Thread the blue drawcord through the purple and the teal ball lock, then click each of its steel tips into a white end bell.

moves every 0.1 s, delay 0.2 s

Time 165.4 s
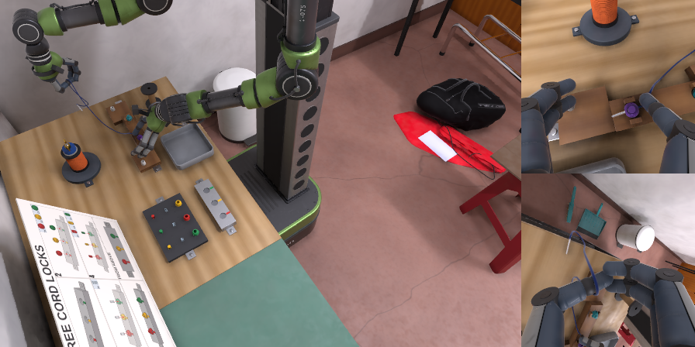C556 R349722490521587545534450580000t500497629i512503630m488502631e423658511 L403742442434570475474510596080t500549646i512452646m488452646e522663433

hold
hold
hold
hold
hold
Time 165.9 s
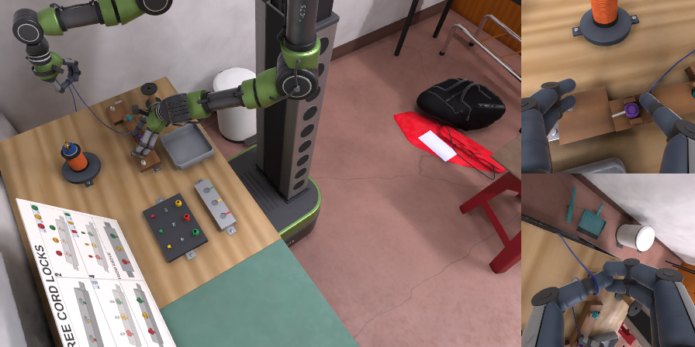C556 R349722490521587545534450580000t500497629i512503630m488502631e423658511 L403742442434570475474510596080t500549646i512452646m488452646e522663433

hold
Lt500502499
hold
hold
hold
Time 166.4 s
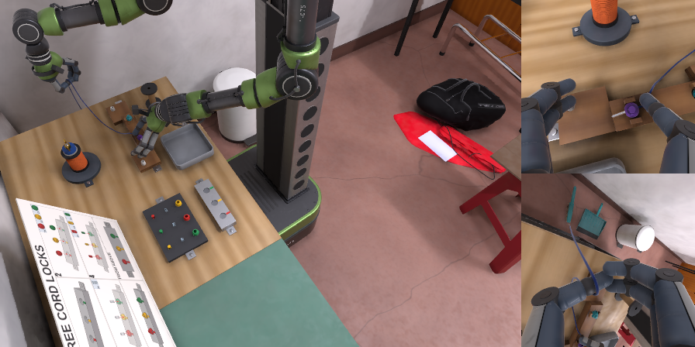C556 R349722490521587545534450580000t500497629i512503630m488502631e423658511 L403742441434570475474510596080t500549645i512452646m488452646e522663433

hold
hold
hold
Lt500501501
hold
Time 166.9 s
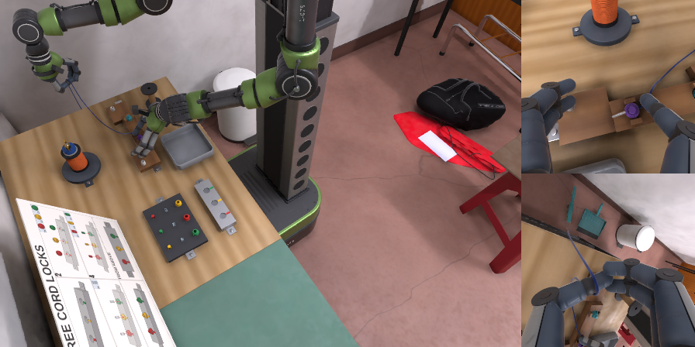C556 R349722490521587545534450580000t500497629i512503630m488502631e423658511 L403742441434570474474511596081t500549645i512452646m488452646e522663433

hold
hold
hold
hold
hold
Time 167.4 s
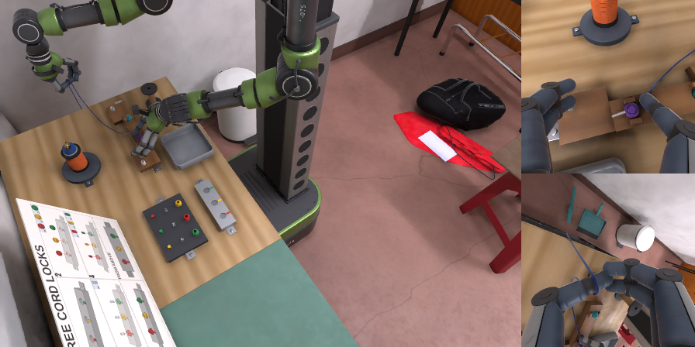C556 R349722490521587545534450580000t500497629i512503630m488502631e423658511 L403742442434570475474510596080t500549646i512452646m488452646e522663433

hold
hold
hold
hold
hold
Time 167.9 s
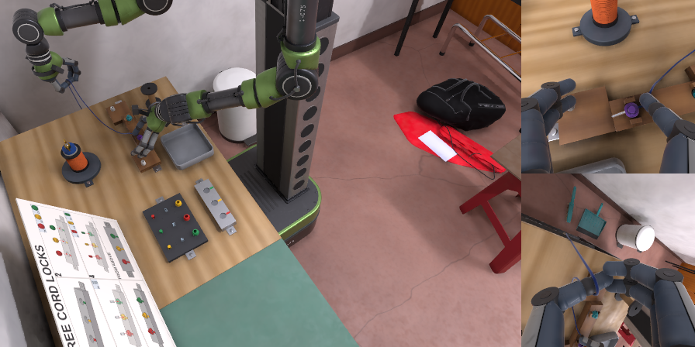C556 R349722490521587545534450580000t500497629i512503630m488502631e423658511 L403742442434570475474510596080t500549646i512452646m488452646e522663433

hold
R499500503
R497501505
R492502509
R488503513
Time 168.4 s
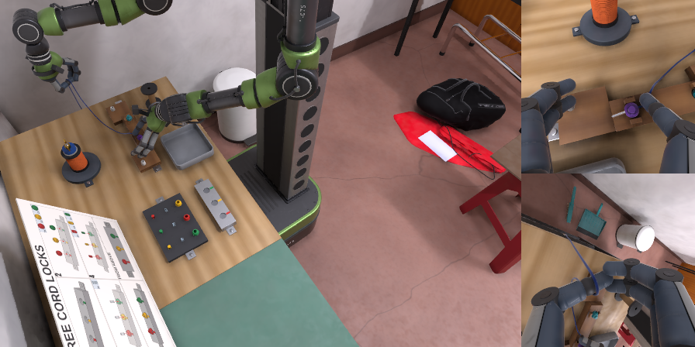C556 R348722491522587545534450580000t500497629i512503630m488502631e422658511 L403742442434570475474510596080t500549646i512452646m488452646e522663433

R484503517
R482505521
R480505523
R480505523 Lt500501499
R480504522
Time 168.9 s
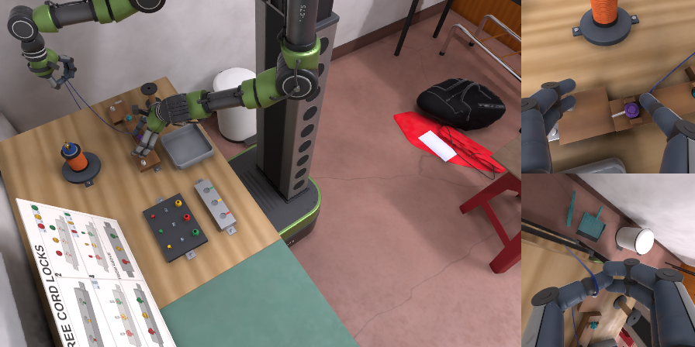C556 R341724498522587545534450580000t500497629i512503630m488502631e417656512 L403742442434570475474510596080t500549646i512452646m488452646e522663433

R481504521
R483503518
R485501516
R487500513
R489499511 Lt500501501
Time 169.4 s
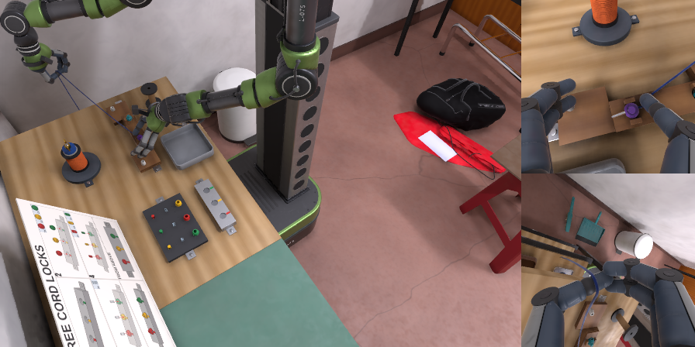C556 R333726506522587545534450580000t500497629i512503630m488502631e410653514 L403742442434570475474511596080t500549645i512452646m488452646e522663433

R491499510
R490498510
R490498510
R490498510 Lt500502500
R491499508
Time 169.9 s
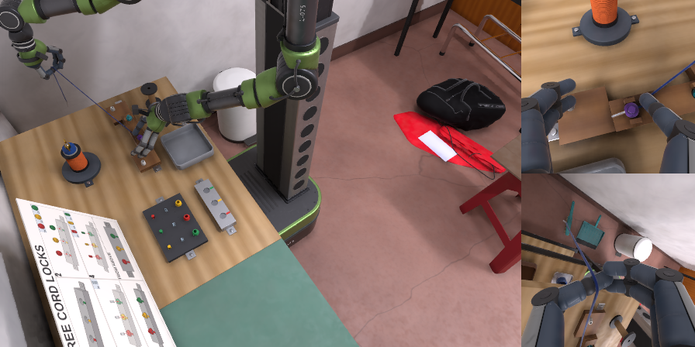C556 R328726511522587545534450580000t500497629i512503630m488502631e406651515 L403742442434570475474510596080t500549646i512452646m488452646e522663433

R492499507
R495499506
R496498504
hold
R500499501
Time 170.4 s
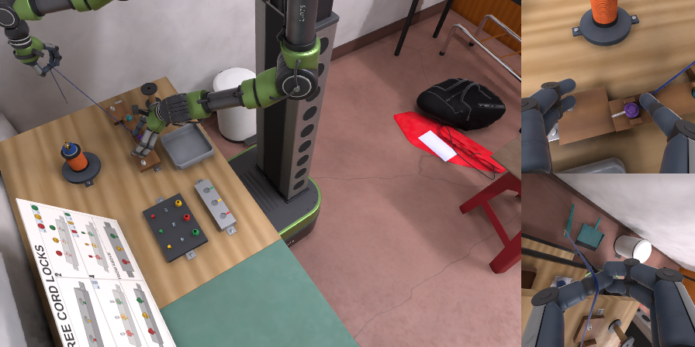C556 R325726513522587545534450580000t500497629i512503630m488502631e402649515 L403742442434570475474510596080t500549646i512452646m488452646e522663433

hold
hold
R502497499
R503495498
R504491497
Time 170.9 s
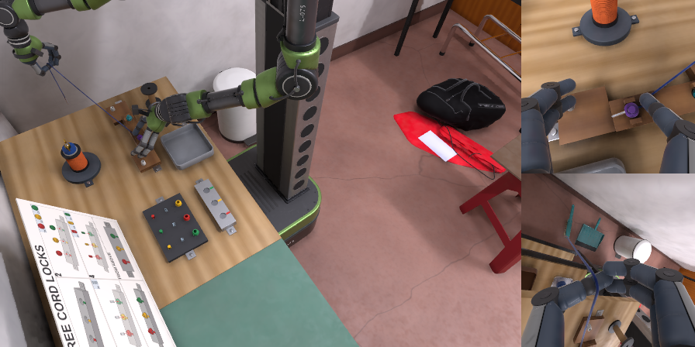C556 R325725513521587545534450580000t500497629i512503630m488502631e402649515 L403742442434570475474510596080t500549646i512452646m488452646e522663433

R506487495
R507482493
R509478491
R511474489
R513470487
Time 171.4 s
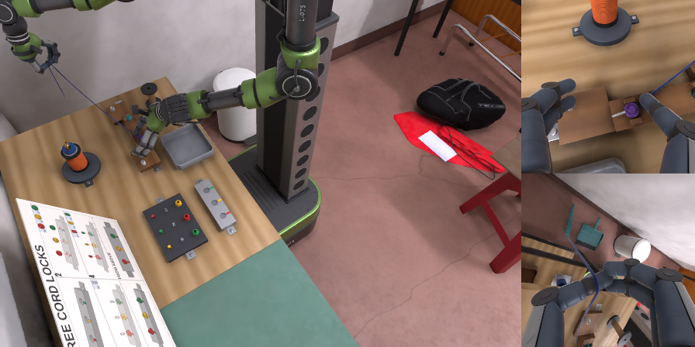C556 R327719511521587545534451580000t500497629i512503630m488502631e405651515 L403742442434570475474510596080t500549646i512452646m488452646e522663433

R516466484
R518464482
R520462480
R522462478
R522462477
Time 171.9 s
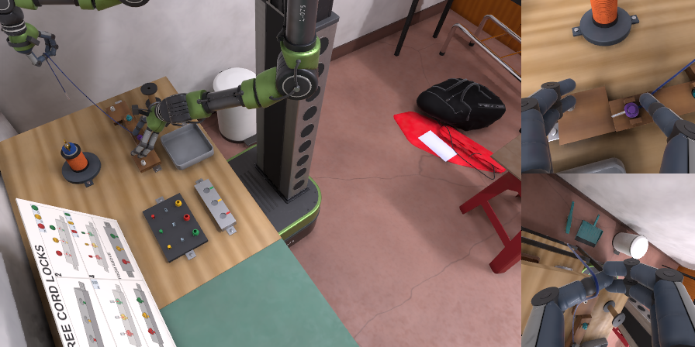C556 R333707505521587545534451580000t500497629i512503630m488502631e411654514 L403742442434570475474510596080t500549646i512452646m488452646e522663433

R523464475499500500500
R524466474498499500500
R525469472497497501500
R526471471496496501500
R526473469495495501500
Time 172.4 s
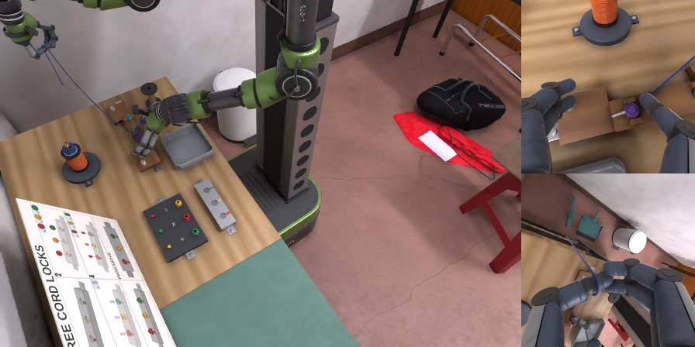C556 R342692494519588543534453581000t500497629i512503630m488502631e417656511 L403742442434570475474510596080t500549646i512452646m488452646e522663433

R526474468494493502500
R527476467493492502500
R527479466493492502500
R527481465492492503500
R526484465492492503500
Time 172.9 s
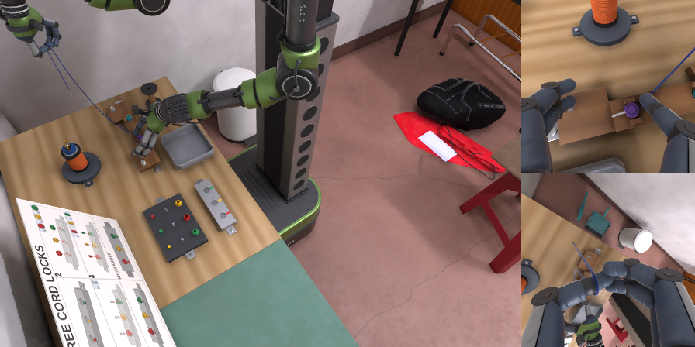C556 R353682480513592537527461588000t500497629i512503630m488502631e422658509 L403742442434570475474510596080t500549646i512452646m488452646e522663433

R526485466493493502500
R525487466494494502500
R525489467495495501500
R524491468496496501500
R524493468
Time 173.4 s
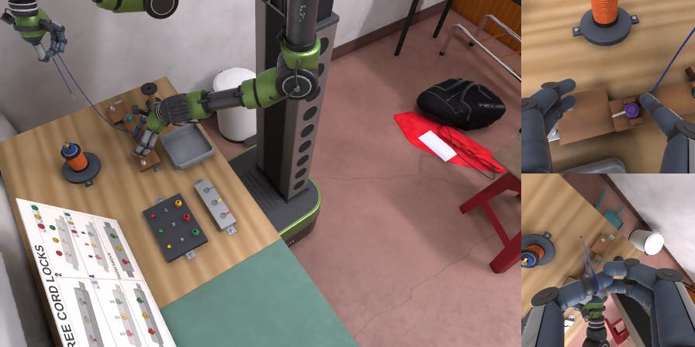C556 R364675464505596529518471594000t500497629i512503630m488502631e427659507 L403742442434570475474510596080t500549646i512452646m488452646e522663433

R523494469
R523495469499499500500
R522496470
R522497471
R520497473
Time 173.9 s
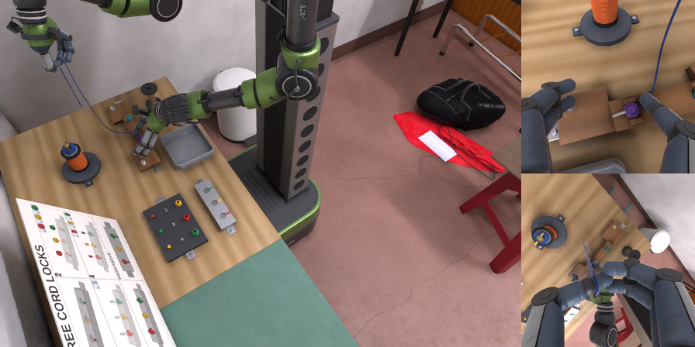C556 R373674453505596527516472595000t500497629i512503630m488502631e429659503 L403742441434570475474510596081t500549646i512452646m488452646e522663433

R519497475
R516497478
R514498482
R511498486
R509499489
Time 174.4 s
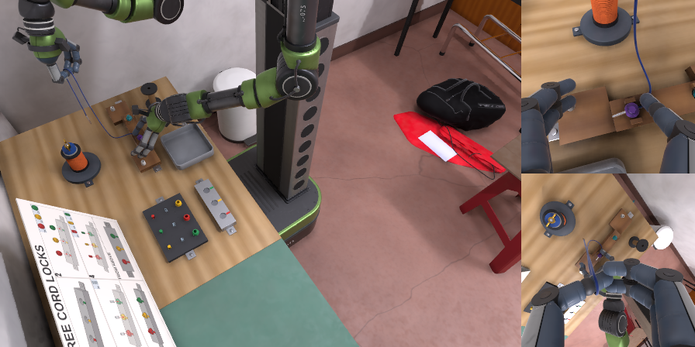C556 R381673442504596527516472595000t500497629i512503630m488502631e430658499 L403742441434570475474510596081t500550646i512452646m488452646e522663433

R507499492 Lt500501500
R505499495
hold
hold
hold
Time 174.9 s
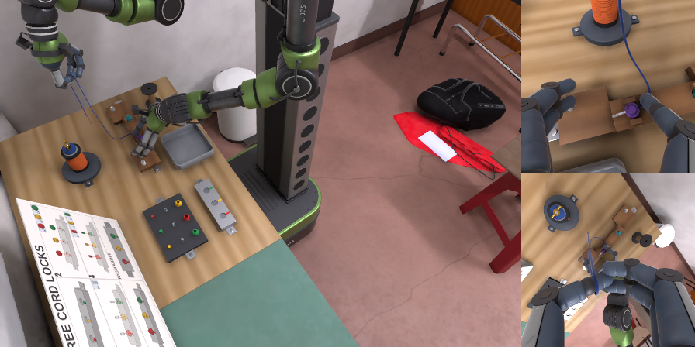C556 R383672439505596527516472595000t500497629i512503630m488502631e431658497 L403742441434570475474510596081t500550646i512452646m488452646e522663433

hold
hold
hold
Lt500500499
hold
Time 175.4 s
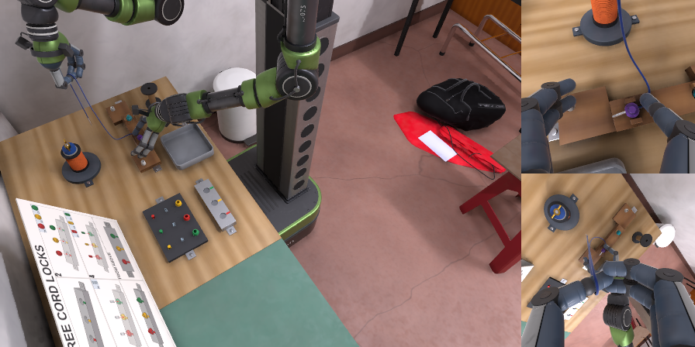C556 R383672439505596527516472595000t500497629i512503630m488502631e431658497 L403742441434570475474510596081t500549646i512452646m488452646e522663433

hold
hold
Lt500500501
hold
hold
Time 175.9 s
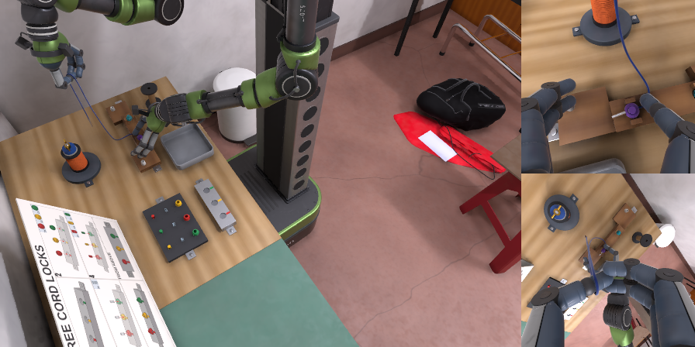C556 R383672439505596527516472595000t500497629i512503630m488502631e431658497 L403742441434570474474511596080t500549645i512452646m488452646e522663433

hold
hold
hold
hold
hold
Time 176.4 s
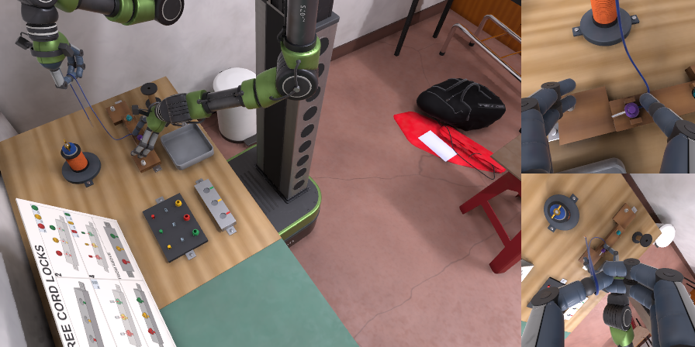C556 R383672439505596527516472595000t500497629i512503630m488502631e431658497 L403742442434570475474510596080t500549645i512452646m488452646e522663433

hold
hold
hold
hold
hold
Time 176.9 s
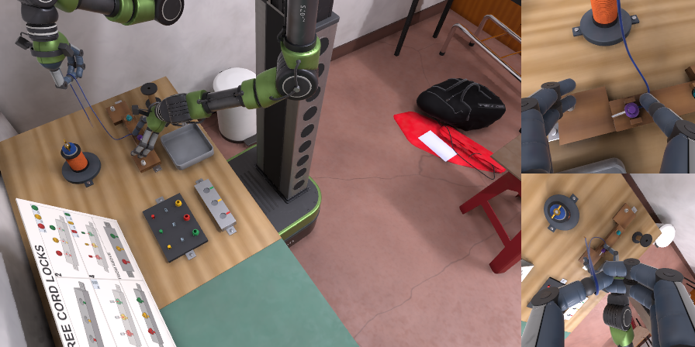C556 R383672439505596527516472595000t500497629i512503630m488502631e431658497 L403742442434570475474510596080t500549645i512452646m488452646e522663433

hold
hold
hold
hold
hold
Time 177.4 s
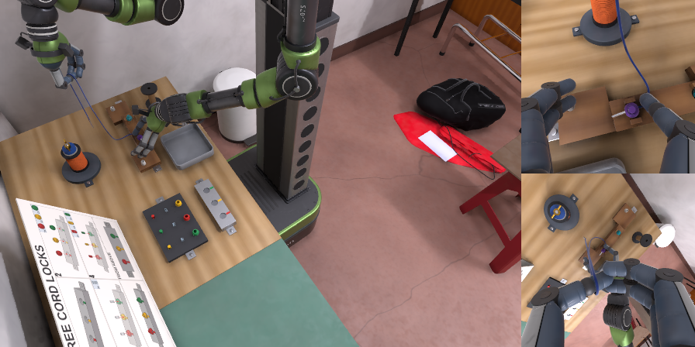C556 R383672439505596527516472595000t500497629i512503630m488502631e431658497 L403742442434570475474510596080t500549645i512452646m488452646e522663433

hold
hold
hold
hold
hold
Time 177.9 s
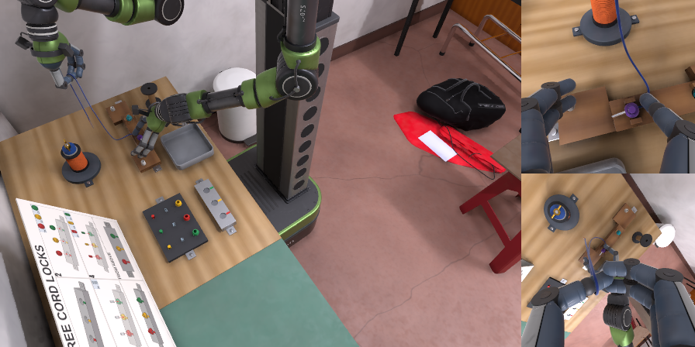C556 R383672439505596527516472595000t500497629i512503630m488502631e431658497 L403742442434570475474510596080t500549645i512452646m488452646e522663433

hold
Lt500500501
hold
hold
R500500500499497502500 L501500501
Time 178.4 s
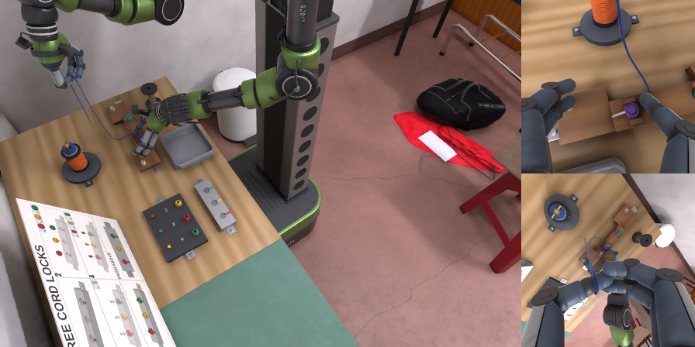C556 R383672439505596527516472595000t500497629i512503630m488502631e431658497 L403742442434570475474510596080t500549646i512452646m488452646e522663433

R499500500498494504500 L501498501
R499499501497488506500 L502495502
R499499501497484508500 L503492502t500500499
R499499502496482509500 L504488503
R498499501496482509500 L505485503
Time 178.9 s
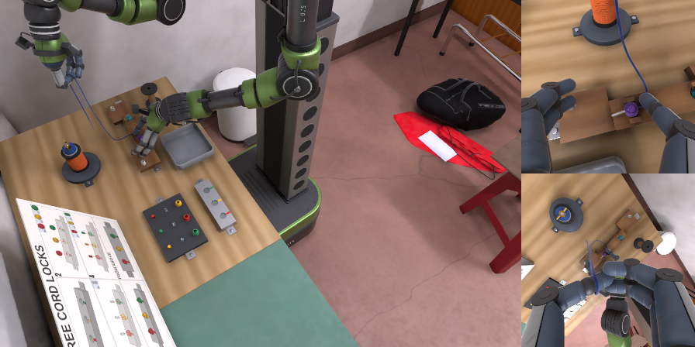C556 R382672439496597525507476597000t500497629i512503630m488502631e432658499 L403741442434571475474511596080t500549646i512452646m488452646e523663433

R499500502497485508500 L505486503
R499500501498488506500 L505489503
L503493502
hold
hold
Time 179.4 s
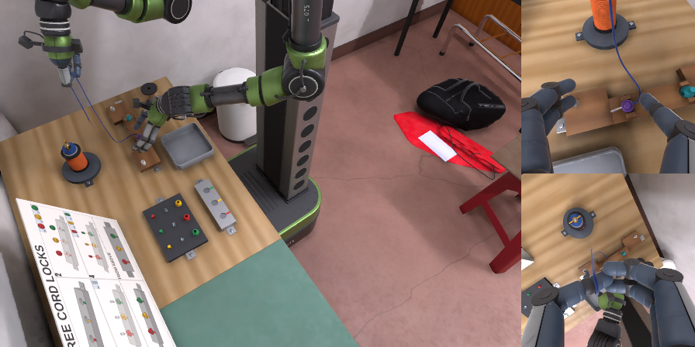C556 R381672439482597518489480597000t500497629i512503630m488502631e435660503 L405736443434571474474511596080t500549645i512452646m488452646e526663432

hold
hold
hold
hold
hold
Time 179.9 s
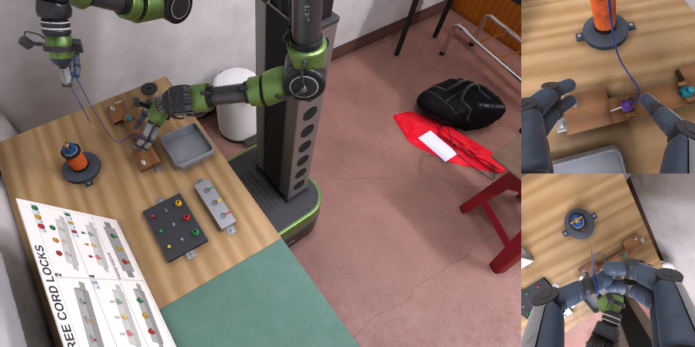C556 R381672439481597518489480597000t500497629i512503630m488502631e435660503 L405736443434571474474511596080t500549645i512452646m488452646e526663432

R501499501
hold
hold
hold
hold
